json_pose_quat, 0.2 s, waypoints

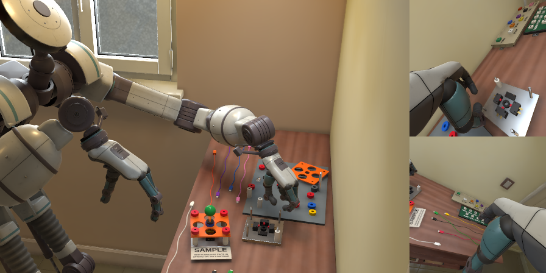R 618 -331 319, 0 0 -100, 100 0 0, 119, tips 21 -14 152, 30 130 154, 6 130 155. L 862 156 78, 4 -4 -100, -93 36 -5, 12, tips 24 -35 133, 26 -82 136, 9 -54 92. Base. Camera 1216 -1279 1059, -35 82 -45, 92 40 1
{"right": {"position": [0.618, -0.331, 0.319], "rotation": [0.000, -0.707, -0.707, -0.001], "gripper": 0.119, "thumb": [0.021, -0.014, 0.152], "index": [0.030, 0.130, 0.154], "middle": [0.006, 0.130, 0.155]}, "left": {"position": [0.862, 0.156, 0.078], "rotation": [0.005, -0.563, 0.826, -0.025], "gripper": 0.012, "thumb": [0.024, -0.035, 0.133], "index": [0.026, -0.082, 0.136], "middle": [0.009, -0.054, 0.092]}, "base": [0.000, 0.000, 0.000]}

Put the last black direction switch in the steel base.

{"right": {"rotation": [0.000, -0.707, -0.707, 0.000]}, "left": {"position": [0.847, 0.210, 0.077], "rotation": [0.000, -0.613, 0.790, -0.025], "gripper": 0.016, "thumb": [0.024, -0.032, 0.133], "index": [0.025, -0.084, 0.136], "middle": [0.009, -0.054, 0.093]}}
